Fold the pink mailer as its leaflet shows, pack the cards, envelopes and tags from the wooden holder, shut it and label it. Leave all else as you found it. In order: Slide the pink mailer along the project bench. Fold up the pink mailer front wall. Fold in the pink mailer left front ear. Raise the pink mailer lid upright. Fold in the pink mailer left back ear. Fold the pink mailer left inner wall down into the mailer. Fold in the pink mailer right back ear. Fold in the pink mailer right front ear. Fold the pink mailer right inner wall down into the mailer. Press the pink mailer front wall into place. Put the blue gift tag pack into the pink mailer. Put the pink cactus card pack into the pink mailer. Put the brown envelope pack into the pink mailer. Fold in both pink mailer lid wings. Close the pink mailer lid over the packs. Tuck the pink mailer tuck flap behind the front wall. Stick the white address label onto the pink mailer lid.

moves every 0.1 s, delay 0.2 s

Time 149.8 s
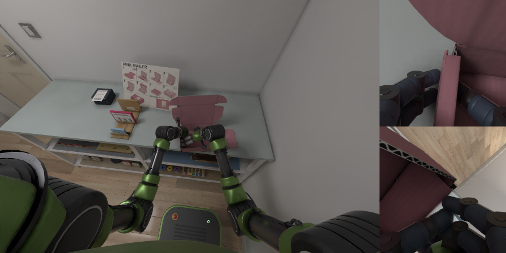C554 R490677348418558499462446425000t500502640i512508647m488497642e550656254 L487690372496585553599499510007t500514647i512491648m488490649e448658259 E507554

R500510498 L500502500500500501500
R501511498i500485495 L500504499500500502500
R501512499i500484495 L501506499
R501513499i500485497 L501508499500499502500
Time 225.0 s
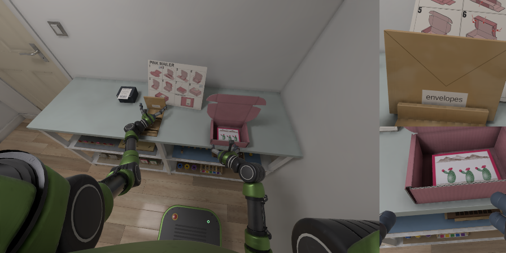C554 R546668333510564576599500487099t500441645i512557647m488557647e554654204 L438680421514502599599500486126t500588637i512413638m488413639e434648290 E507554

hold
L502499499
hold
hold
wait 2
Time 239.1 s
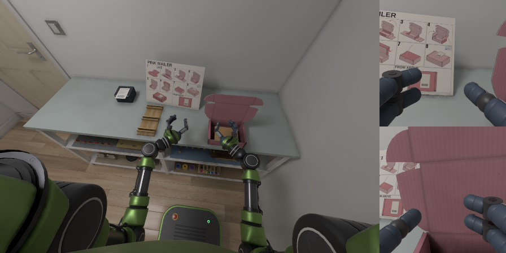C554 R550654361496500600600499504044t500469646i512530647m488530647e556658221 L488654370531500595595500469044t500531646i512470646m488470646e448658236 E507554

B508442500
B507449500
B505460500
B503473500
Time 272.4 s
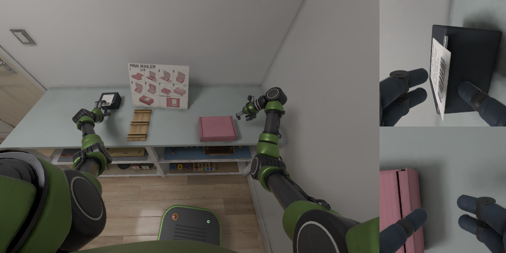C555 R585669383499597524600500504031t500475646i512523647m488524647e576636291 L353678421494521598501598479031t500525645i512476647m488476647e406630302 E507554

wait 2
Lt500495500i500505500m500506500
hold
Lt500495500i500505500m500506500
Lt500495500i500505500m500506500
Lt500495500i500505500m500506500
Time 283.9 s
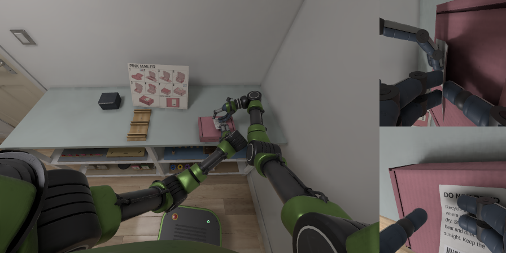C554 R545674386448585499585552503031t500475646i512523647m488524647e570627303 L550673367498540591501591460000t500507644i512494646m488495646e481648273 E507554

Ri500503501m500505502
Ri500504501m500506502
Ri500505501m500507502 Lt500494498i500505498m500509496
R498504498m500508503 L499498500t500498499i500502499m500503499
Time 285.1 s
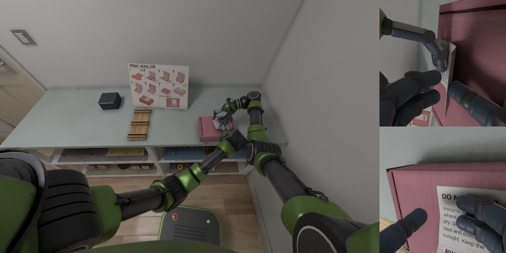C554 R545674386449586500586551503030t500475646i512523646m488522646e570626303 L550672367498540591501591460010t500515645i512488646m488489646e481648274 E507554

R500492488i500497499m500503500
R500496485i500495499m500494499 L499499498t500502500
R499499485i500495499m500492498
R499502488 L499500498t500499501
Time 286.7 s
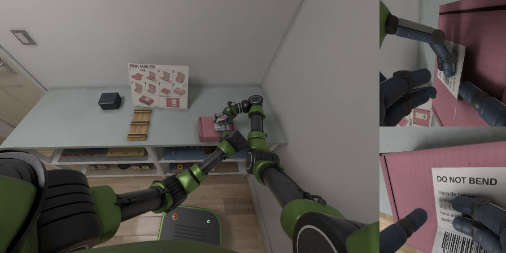C554 R546676380449586500586551503025t500475646i512518645m488517644e570633297 L550672366498540592501592460029t500525646i512479647m488479646e481648274 E507554

Ri500513503m500514504 L499498495t500496498
Ri500514504m500515504 L499498493
Ri500515504m500516505 L499497490t500495498
Ri500516504m500517505 L498496487
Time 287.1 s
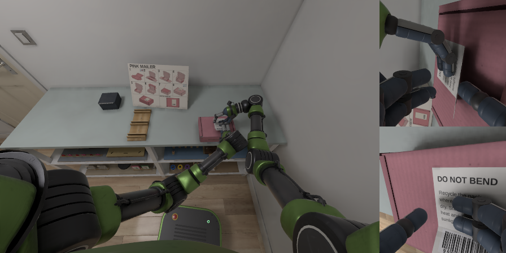C554 R546676380449586500586551503026t500475646i512518645m488518645e570633297 L550672366498540592501592460028t500525646i512479647m488479646e481648273 E507554

Ri500517504m500518505 L496495483t500494498
Ri500518504m500519504 L494493479
Ri500518504m500520504 L493493478t500493497
Ri500519504m500521504 L494494483
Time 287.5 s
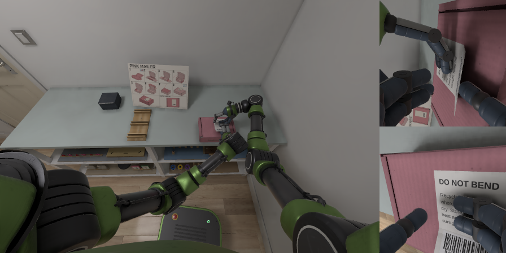C554 R546675380449586500586551503027t500475646i512519645m488519645e570633297 L549671363498540592501592460029t500526646i512479647m488479646e480649272 E507554

R498509499500500500500i500519504m500522504 L496497491t500498500
Ri500519504m500522504 Lt500502502
Ri500519504m500522504
Ri500520503m500523503
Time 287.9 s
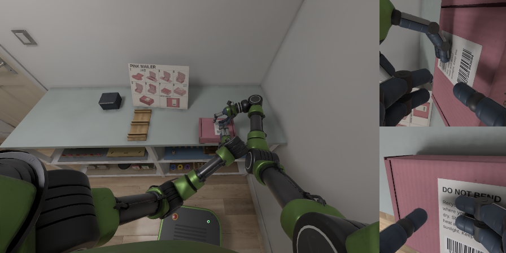C554 R546675381449586500586551504028t500475646i512521646m488520646e570633298 L547670358498540592501592460023t500520644i512479647m488479646e477651270 E507554

Rm500524503
Ri500521503 L500500500
Rm500525503 L501500500
L502501501
Ri500521503m500525503
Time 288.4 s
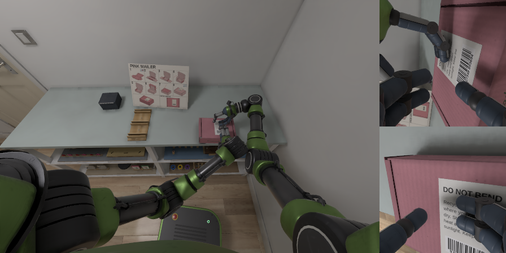C554 R545675381449586500586551503029t500475646i512522646m488521646e570633298 L547670358498540591501592460026t500522646i512479647m488479646e478651270 E507554

Rm500526503
Ri500522503
hold
Rm500527503
R500506499 L490496496
R501498499i500522503m500527502 L473490488
R501491497500501498500i500522503m500527502 L455485483501501500500
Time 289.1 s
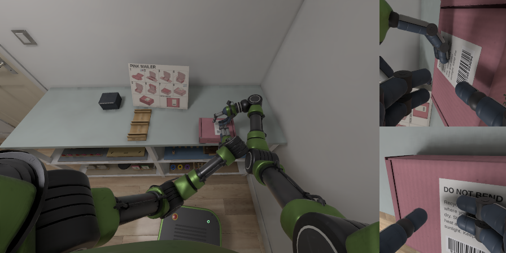C554 R545675381449586500586551503030t500475646i512523646m488522646e570633298 L548670358498540592501592460026t500522646i512479647m488479646e478651270 E507554

R501489495501501494500 L444484484
R500492491501502489500i500513501m500517501 L439485487502502500500
R500497488502503484500i500505501m500509501 L437486490503502500500
R500500487503504481500i500490499m500499500 L436488491503502500500
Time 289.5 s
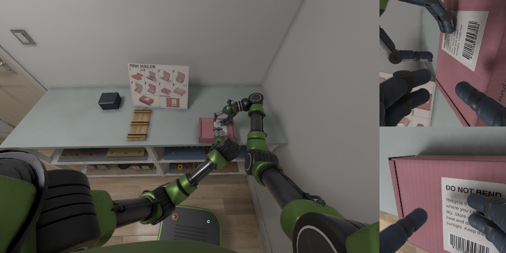C554 R545672380451587500587549503045t500475646i512537649m488538648e569634295 L535666353499540592501592460026t500522646i512479647m488479646e468655263 E507554

R500502487503504479500i500483498m500489500 L436488492503502500500
R500502487503504478500i500484497m500481498 L437489493503502500500
R500503487503503478500i500490498m500482498 L437489493503502500500
R501505488503503481500i500495499 L444490494503501500500
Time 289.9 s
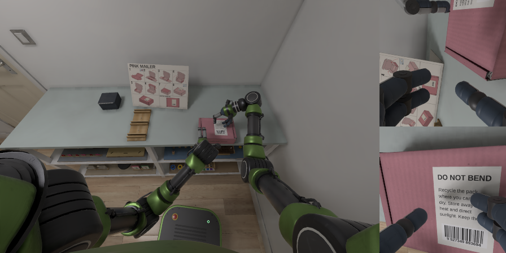C554 R546672376470595504595530500046t500475646i512534649m488543649e565640290 L514661351502538593500593462026t500522646i512479647m488479646e452658254 E507554

R501508490502503484500m500494499 L456492494502501500500
R501511493501502489500 L473495496
R500513496 L487498498
R500512499m500499500 L496499499501500501500
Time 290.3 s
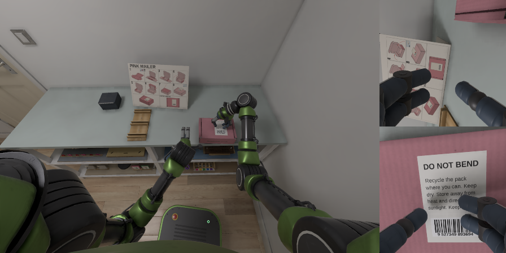C554 R547674372494599508600507497033t500475646i512525647m488526647e560644285 L494658349504535594499594465026t500522646i512479647m488479646e441658243 E507554

hold
R499502498
R499496495
R499493488
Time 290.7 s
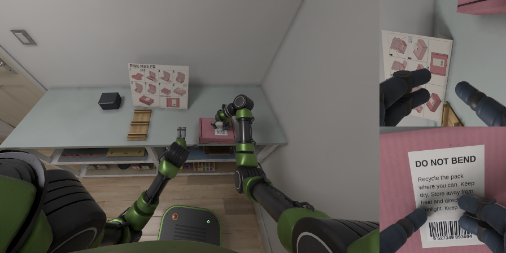C554 R547677372499600508600501496032t500475646i512524647m488524646e559644284 L491657349505534594499594466026t500522646i512479647m488479646e440658242 E507554

R499492480m500500501
R499496477
R499504481
R500510489 L500500499
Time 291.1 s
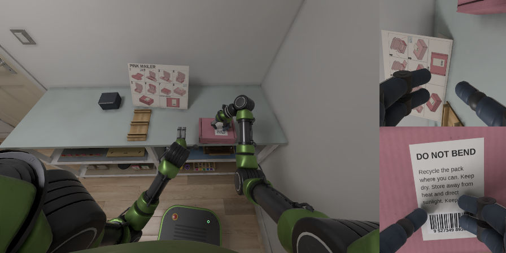C555 R547675368499600508600501496032t500475646i512524647m488524647e559646281 L491657349505534594498594466026t500522646i512479647m488479646e440658241 E507554

R500511496
R500508500
R499507502
R499506505m500501501
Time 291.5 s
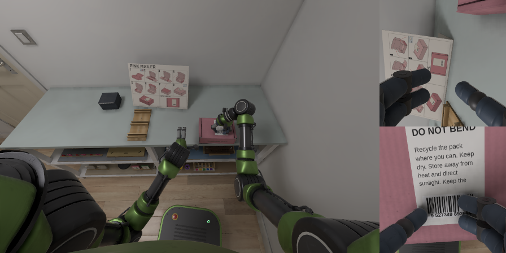C554 R547677364499600509600501496032t500475646i512524647m488524647e559648277 L491657349505534594498594466026t500522646i512479647m488479646e440658241 E507554

R499506509
R500505510
R500502509
R500497506m500503502
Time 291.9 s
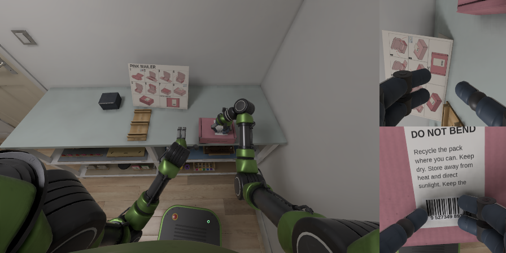C554 R547677366499600508600501496030t500476645i512524647m488522646e559647279 L491658349505534594498594466026t500522646i512479647m488479646e440658242 E507554

R500489503
R500486501m500504502
R500488499m500501501
Rm500500499
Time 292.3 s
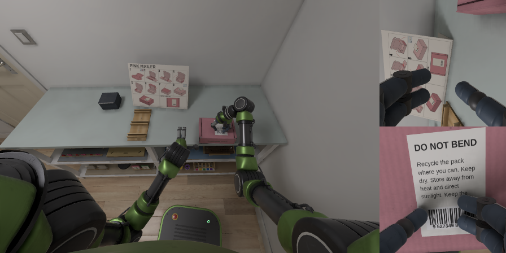C554 R547676368499600508600501496031t500475645i512524647m488524647e559646281 L491658349505534594498594466026t500522646i512479647m488479646e440658241 E507554

Rm500499499
hold
hold
hold
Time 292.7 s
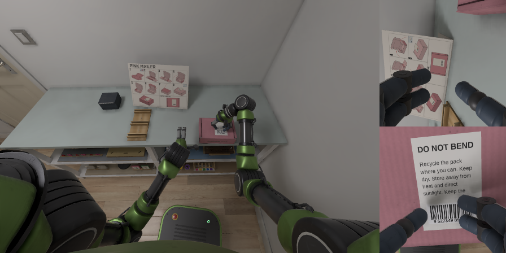C554 R547673368499600508600502496032t500475646i512524647m488524647e559646281 L491657349505534594498594466026t500522646i512479647m488479646e440658241 E507554

hold
R501499499 L499499498
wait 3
R511484498506500499500t500496500i500504500m500504500 L497498498t500504500i500496500m500496501
R523471497511500498500t500487500i500513500m500512500 L494497497t500512500i500488500m500487501
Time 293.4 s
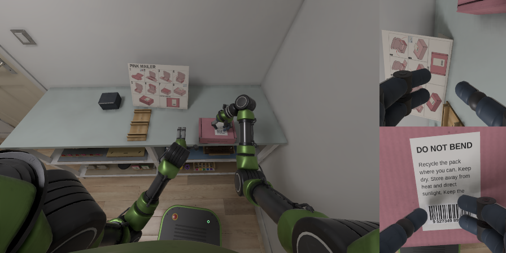C554 R547673368499600508600502496032t500475646i512524647m488524647e559646281 L491657349505534594498594466026t500522646i512479647m488479646e440658241 E507554

R537466493514501498500t500480500i500520500m500520500 L492497496t500520500i500480500m500480501
R544474490514501499500t500475500i500525500m500525500 L491497496t500525500i500475500m500475500
R551484488512500499500t500481500i500520500m500520500 L491497496t500523499i500477499m500477499
R554490488511500499500 L491497497t500515499i500484499
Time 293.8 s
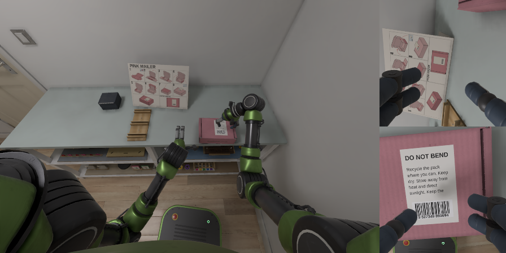C554 R556665367501598520600500496060t500460646i512538647m488538647e561647279 L489657348505534594499594466054t500536646i512465647m488465647e439658240 E507554

R556493487510500499500 L491496497
R556494487511500499500 L491496497
R557494486511500499500 L491497496i500499500
R554494487510500499500 L492497496
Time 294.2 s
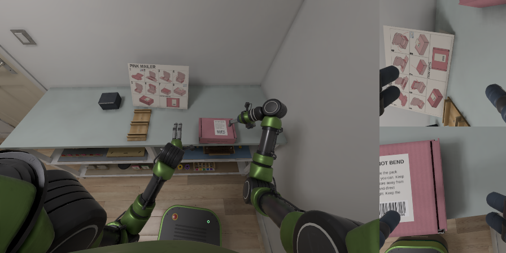C554 R574661363501594533600500496091t500445646i512554647m488553647e567650273 L486656347505534594499594466091t500555645i512446646m488447646e438658238 E507554

R538496490507500500500 L494498497
hold
hold
R499499500
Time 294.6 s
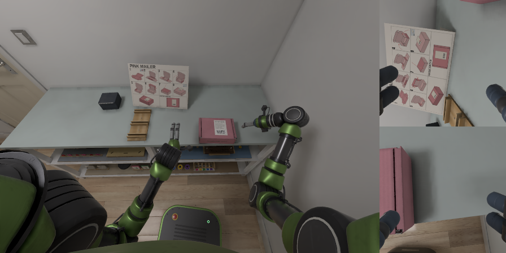C554 R591659360501590543600500496091t500445646i512554647m488554647e572651268 L483655347505534594498594466092t500555645i512446646m488446646e437657236 E507554

hold
hold
hold
hold
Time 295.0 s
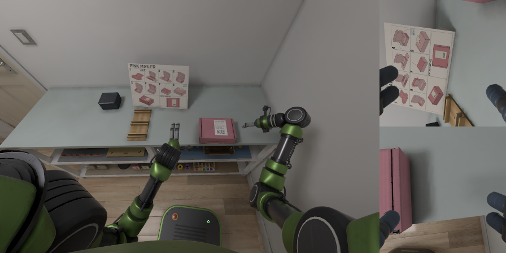C554 R591659359502590544600500496091t500445646i512554647m488554647e573651267 L483655347505534594498594466092t500555645i512446646m488446646e437657236 E507554

hold
hold
hold
hold
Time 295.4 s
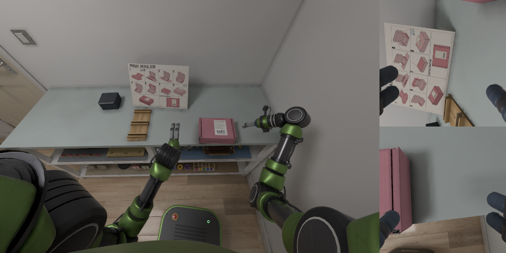C554 R591659359502590544600500496091t500445646i512554647m488554647e573651267 L483655347505534594498594466092t500555645i512446646m488446646e437657236 E507554

hold
hold
hold
hold
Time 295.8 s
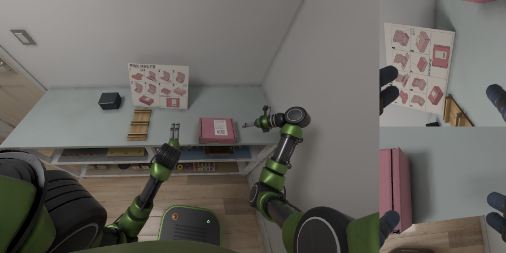C554 R591659359502590544600500496091t500445646i512554647m488554647e573651267 L483655347505534594498594466092t500555645i512446646m488446646e437657236 E507554

done
